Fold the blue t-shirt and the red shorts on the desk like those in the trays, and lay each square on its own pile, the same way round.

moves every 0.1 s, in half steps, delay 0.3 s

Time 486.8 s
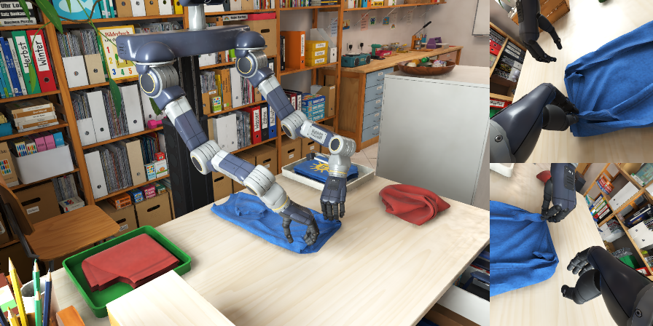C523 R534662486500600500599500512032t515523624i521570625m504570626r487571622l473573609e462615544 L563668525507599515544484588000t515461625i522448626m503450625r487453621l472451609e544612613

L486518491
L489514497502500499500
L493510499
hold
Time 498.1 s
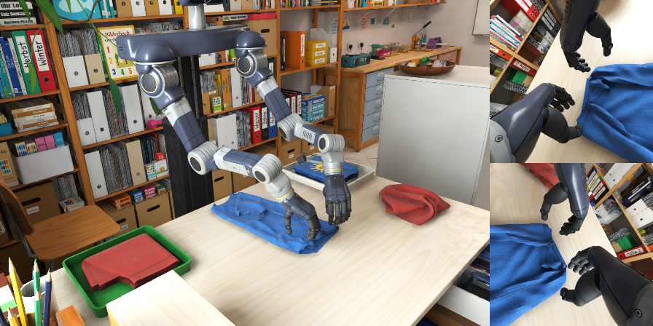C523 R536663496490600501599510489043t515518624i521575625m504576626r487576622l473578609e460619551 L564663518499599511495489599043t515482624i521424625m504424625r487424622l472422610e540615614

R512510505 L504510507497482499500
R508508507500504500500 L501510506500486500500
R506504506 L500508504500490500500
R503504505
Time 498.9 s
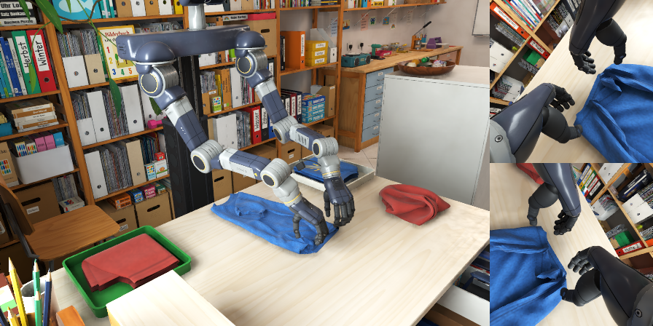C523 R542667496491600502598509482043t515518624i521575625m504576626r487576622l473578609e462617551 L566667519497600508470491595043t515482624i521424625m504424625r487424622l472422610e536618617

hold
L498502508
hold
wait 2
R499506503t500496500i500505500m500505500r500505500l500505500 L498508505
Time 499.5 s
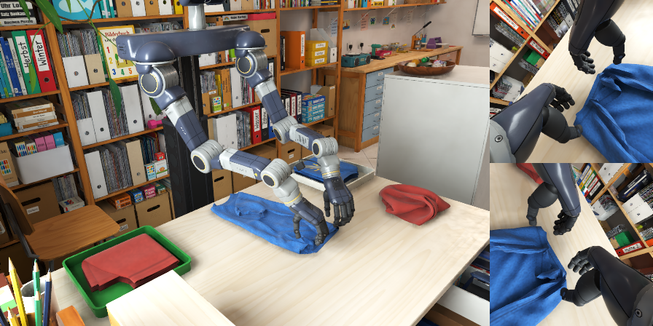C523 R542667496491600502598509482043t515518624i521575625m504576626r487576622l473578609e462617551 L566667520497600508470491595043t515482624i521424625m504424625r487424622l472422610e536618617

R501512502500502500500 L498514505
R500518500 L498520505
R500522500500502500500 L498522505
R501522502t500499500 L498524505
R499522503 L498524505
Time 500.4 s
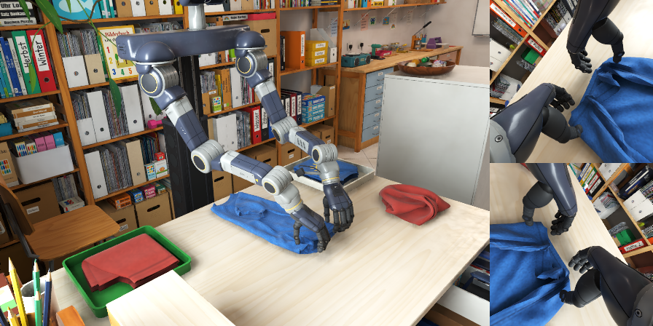C523 R543673495491600502598509481051t515514624i521580625m504580626r487581622l473583609e462617550 L566672520497600508470491595043t515482624i521424625m504424625r487424622l472422610e534619617

R498508505
Li500500501
L500506504i500500501
hold
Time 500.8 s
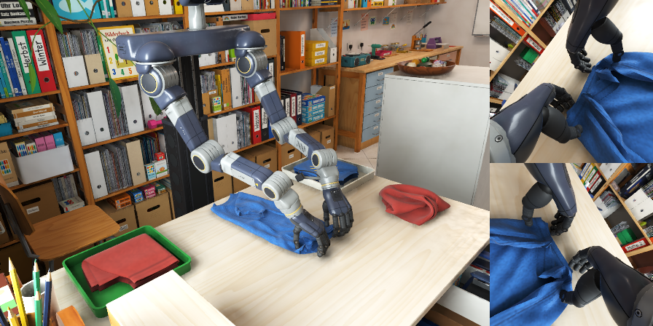C523 R542677495492600502598509481051t515513624i521580625m504580625r487581622l473583609e462617550 L565677520497600508470491595043t515482624i521424625m504425625r487424622l472422610e534619617

hold
Ri500501500
Rt500504500i500496500m500496500r500495500l500497500 Lt500496500i500504500m500504500r500505500l500503500
Rt500505500i500495500m500495500l500496500 Lt500495500i500505500m500505500r500506500l500504500
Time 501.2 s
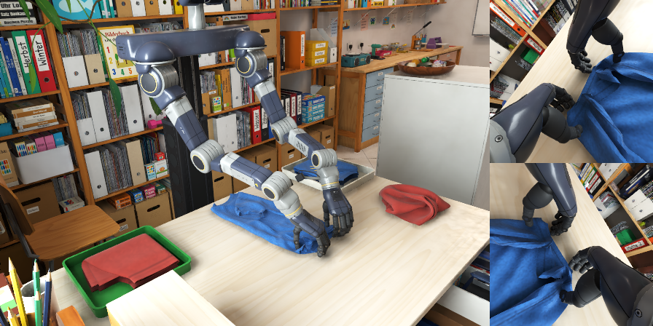C523 R543677495492600502598508480051t515513624i521580625m504580625r487581622l473583609e462617550 L566677520497600507470492595042t515483624i521426625m504424625r487424622l472422610e534619617

Rt500505500m500495500r500495500 Lt500495500m500505500r500506500l500504500
Rt500504500i500495500m500495500r500494500l500496500 Lt500496500i500505500m500505500r500506500l500504500
R494506506499500503500t500504500i500495500m500495500r500494500l500496500 Lt500496500i500505500m500505500r500506500l500504500
Rt500504500i500495500m500495500r500494500l500496500 Lt500496500i500505500m500505500r500506500l500505500
Rt500504500i500495500m500495500r500494500l500496500 Lt500495500i500506500m500505500r500506500l501505500
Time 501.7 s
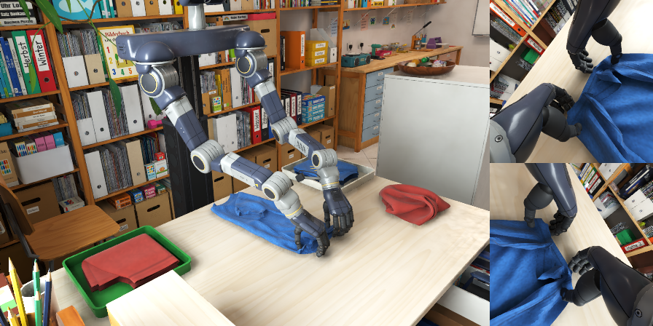C523 R543677495493600502598508480042t515518624i521577625m504575625r487575622l473579609e462617550 L566677519497600507470492595034t515478624i521429625m504430625r487431622l472426610e534619617

Rt500504500i500495500m500495500r500494500l500496500 Lt500495500i500506500m500505500r500506500l501506500
Rt500504500i500495500m500495500r500494500l500496500 Lt499495500i500506500m500505500r500506499l500506500
Rt500505500i500495500m500495500r500494500l500496500 Lt499494500i500507500m500505500r500506499l500506500
Rt500505500i500494500m500495500r500494500l500495500 L498506508t500494500i500507500m500505500r500506500l500506500
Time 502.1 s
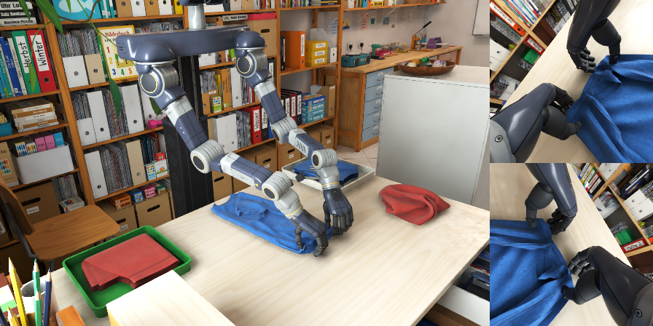C523 R543677495492600501598508480033t515522624i521572625m504568625r487567622l472573609e462617550 L566677520497600507470492595024t516474625i521434626m504436625r487438622l472432610e534619617

Rt500505500i500494500m500495500r500494500l500495500 Lt500493499i500507499m500505500l500506500
Rt500505500i500494500m500495500r500494499l500494500 Lt500493499i500508499m500505500r500505500l500506500
Rt500505500i500494500m500495500r500494499l500494500 Lt500493500i500507500m500505500r500506500l500506500
Rt500505500i500494500m500495500r500494500l500494500 Lt500498500i500506500m500506500l500506500
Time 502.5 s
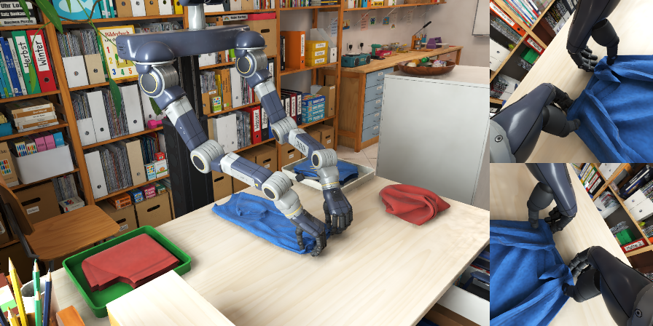C523 R543677495492600501598508480021t515528625i521567626m504562625r487559622l472568610e462617550 L566677520497600508470492595013t515470625i521441626m504442625r487446622l472440610e534619617

Rt500506500i500493500m500494500r500495500l500494500 Lt500499499i500507498m500506499r500503500l500506499
Rt500506500i500493500m500494500r500495500l500494500 Li500506498m500507499
Rt500506499i500492499m500494499r500496500l501494500 Lt501483495i499508497m500503497
Rt500507499i500492499m500494499l501494500 Lt502471490i498512495m501505496
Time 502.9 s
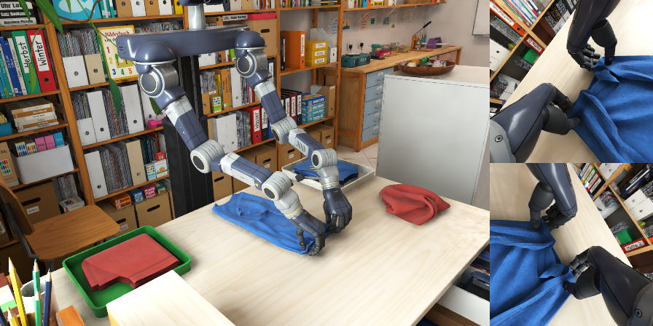C523 R543677495492600502598508480010t515533625i521561626m504556626r487552622l472560610e462617550 L566677520497600508470492595005t515468626i522448626m504447626r487452622l472448610e534619617

Rt500507499i500493499l500494500 Lt504462484i497517492m501508495
Rt500502499i500493498m500495499 Lm501507496
Rt500510497i499494498m501496498
Rt502523491i498488495m501493496 Lt504466484i497519491m501508496
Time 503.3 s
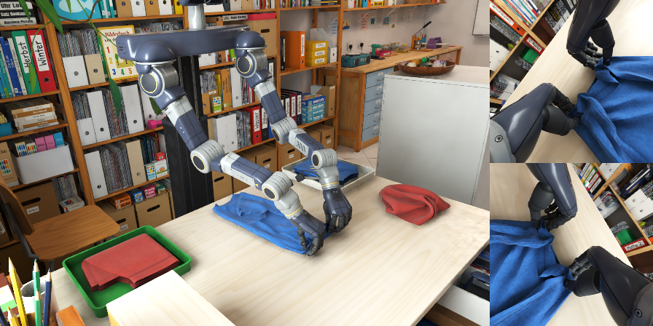C523 R543677495492600502598508480001t515536625i521554626m504551626r487547622l473552610e462617550 L566677520497600508470491595000t515465625i522450625m504450624r487453622l472451609e534619617

Rt504535485i498483493m501490495
Rt504537482i498481491m501489494
Rt504535483 Li498520491
Ri500480491
hold
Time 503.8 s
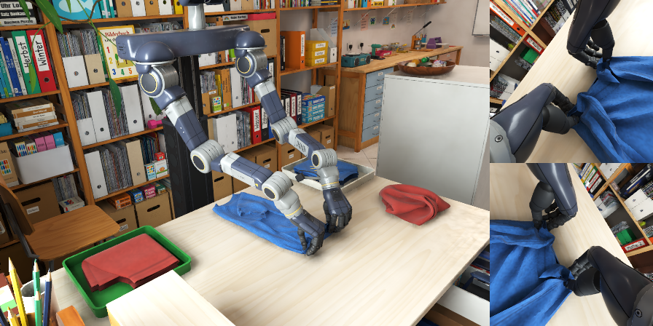C523 R542677495492600502598508480000t515538625i520552626m503549626r487547622l472549610e462617550 L566677520497600508470492595000t515463625i521449626m505450625r487453622l472451609e534619617

R498504505 L498508505
Rt504535483
hold
hold
R497506504
Ri499479490m503489494
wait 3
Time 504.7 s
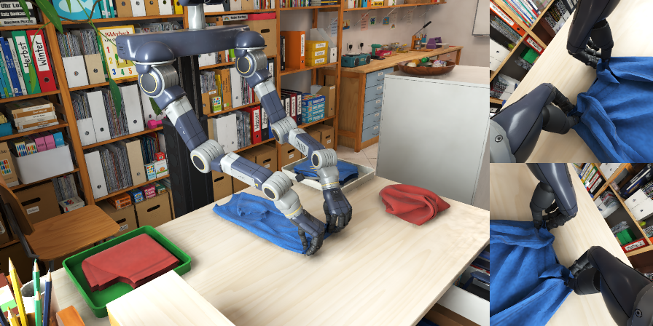C523 R542677495492600502598508480000t515539625i520552626m502549626r487547622l472549610e462617550 L566677520497600508470492595000t515463625i521450626m505450625r487453622l472451609e534618617

hold
hold
hold
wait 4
R495498507499500498500 L498500508497500499500
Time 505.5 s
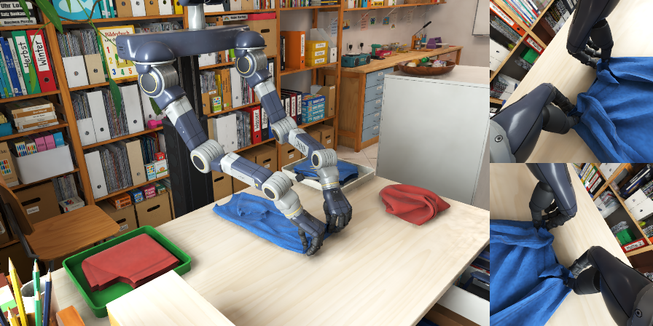C523 R543677495492600501598508480000t517539625i521552626m507550627r487547622l472549610e462617550 L566677520497600508470492595000t515463625i521450626m505450625r487453622l472451609e534618617

R493492508 L496492509
R491482509500500496500 L493482513495500498500
R488472511499500494500 L490474515492500498500e506500506
R486470512498500492500 L488470516492500498500
R487472514498500492500 L489470517495500498500
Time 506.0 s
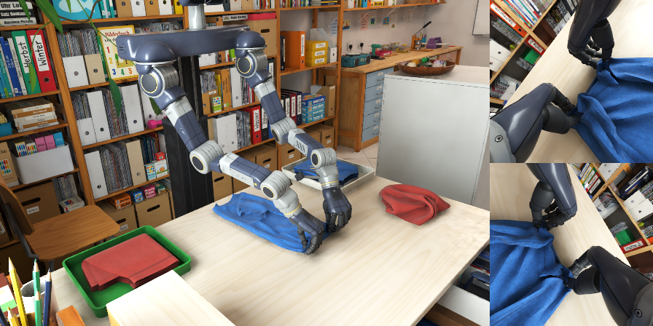C523 R542676495493600501598507480000t517539625i521552626m508550627r487547622l472549610e461618551 L565676520498600507470493595000t515463625i521450626m505450625r487453622l472451609e533619618

R484474513499500494500 L488474516495500498500
R483476514499500494500 L486476517493500499500
R482478517499500494500 L485476519492500498500
R483476518499500494500 L482478521494500497500
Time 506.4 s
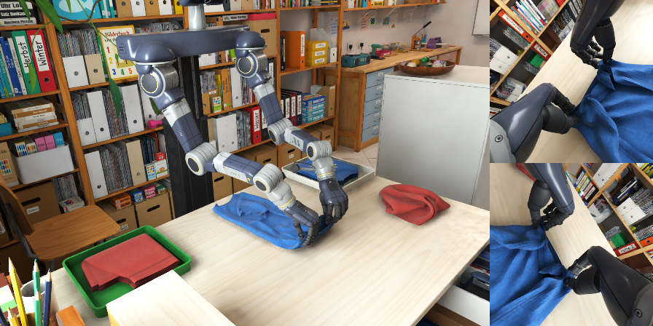C523 R540669497499600500598501480000t517539625i521552626m508550627r487547622l472549610e457621554 L563669523500600501470499595000t515463625i521450626m505450625r487453622l472451609e531622623

R481478519499500494500 L480480522495500498500
R479480520499500494500e496502509 L479480520496500500500
R483484518 L483484518496500500500
R488490516499500498500 L488490516497502499500
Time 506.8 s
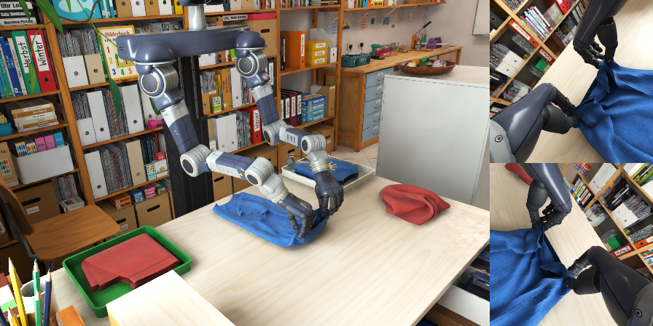C523 R536665499503600499598497480000t517539625i521552626m508550627r487547622l472549610e451623557 L561664525501600496470504595000t515463625i521450626m505450625r487453622l472451609e526624627

R491496509 L492498511
hold
hold
hold
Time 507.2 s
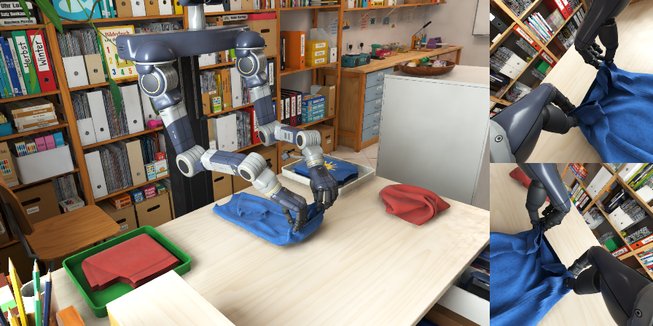C523 R533661503506600499598493480000t517539625i521552626m508550627r487547622l472549610e447625560 L557660529502600493470507595000t515463625i521450626m505450625r487453622l472451609e521626631

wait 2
R495496507499500498500 L496496509497500499500
R489488513500500496500 L490488515
R481480519500500496500 L482482521495500498500
R477474524499500494500 L477476526494500497500
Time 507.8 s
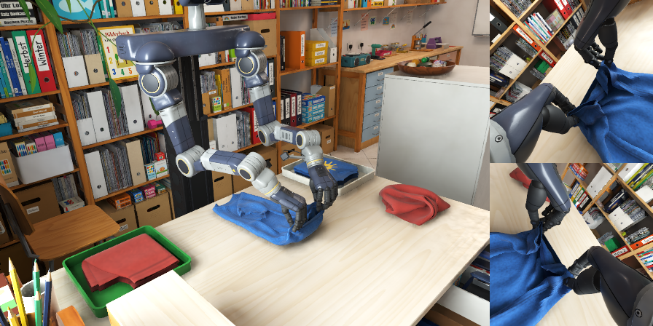C523 R533661503506600499598493480000t517539625i521552626m508550627r487547622l472549610e447625560 L557660529502600493470507595000t515463625i521450626m505450625r487453622l472451609e521626631

R472474529498500492500 L474472532494500497500
R470472529498500492500 L472472533493500499500
R470472529498500492500 L470474532493500499500
R470472529498500492500 L471472531492500498500
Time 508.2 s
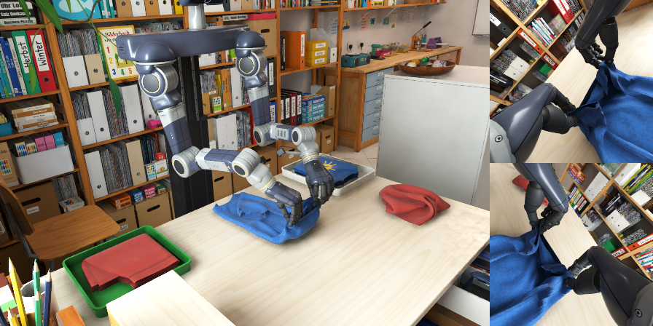C523 R529656506510599498597490480000t517539625i521552626m508550627r487547622l472549610e442626562 L553656532503599490470511595000t515463625i521450626m505450625r487453622l472451609e515627634

R471474531499500494500 L471474534492500498500
R470474532498500492500 L471474534492500498500
R469474530498500492500 L471476534492500498500
R469476530498500492500 L468476533490500498500
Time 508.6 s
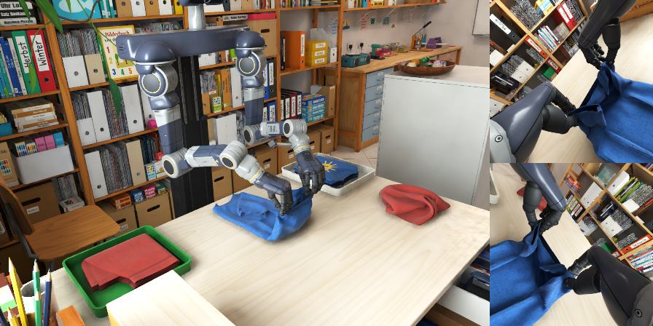C523 R523650511517599496597483480000t517539625i521552626m508550627r487547622l472549610e432628565 L547650538505599484470516594000t515463625i521450626m505450625r487453622l472451609e503628639

R470476532500500491500 L468476533490502498500
R467478531499500489500 L466478534490502498500
R467478531497500490500 L466480534489500497500
R467478531498500492500 L466480534491500496500
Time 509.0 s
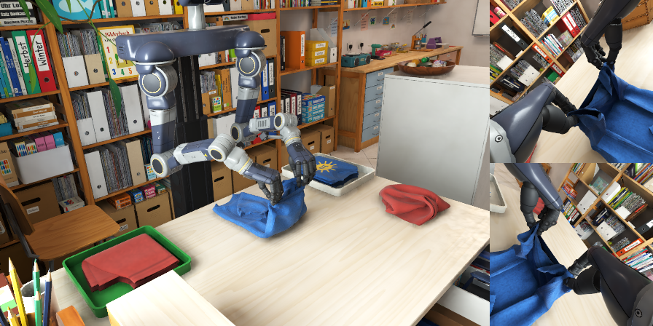C523 R517644517523597495595477481000t517539625i521552626m508550627r487547622l472549610e421628567 L541644544507597478470523593000t515463625i521450626m505450625r487453622l472451609e490627643

R470480532498500492500 L470480532492500498500
R470484529498500492500 L470484529490500498500e464482510
R477488524498500492500 L477488524492500498500
R484492517 L485492519495500498500
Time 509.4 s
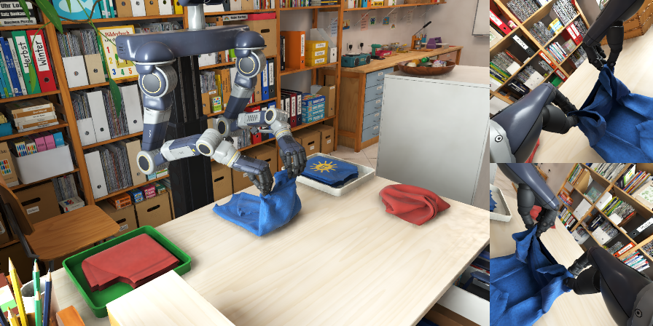C523 R511639523529595494594470481000t517539625i521552626m508550627r487547622l472549610e408626570 L535639550509595472471530591000t515463625i521450626m505450625r487453622l472451609e475622648

R492498511499500498500 L493498513
R498502505
L500502504
hold
